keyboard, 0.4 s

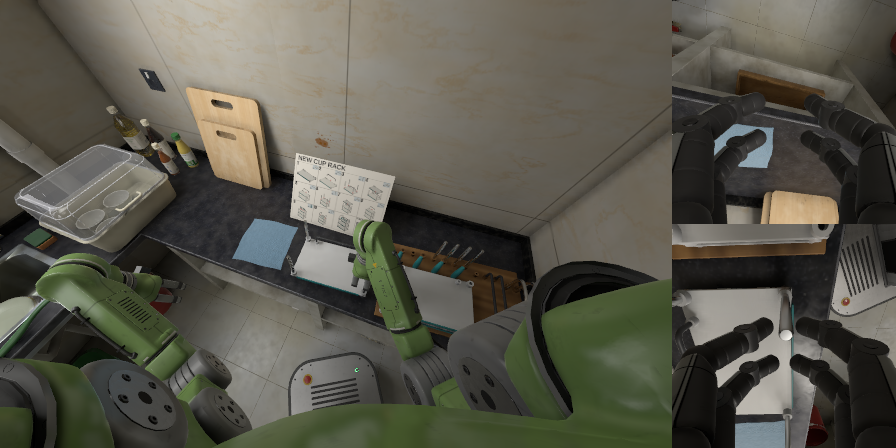R 87 704 284, 0 100 0, -29 0 -96, 18, tips 18 -16 147, 18 18 146, -18 12 146, -18 -12 145. L -487 653 219, 3 97 22, -99 0 11, 32, tips 18 24 146, 18 -24 147, -18 -24 147, -18 24 147. Base. Camera 858, 0 81 58, 100 0 0

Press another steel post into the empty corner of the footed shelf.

R> r11 x1 index 0 -1 0 middle 0 1 0 ring 0 -2 1 L> x1
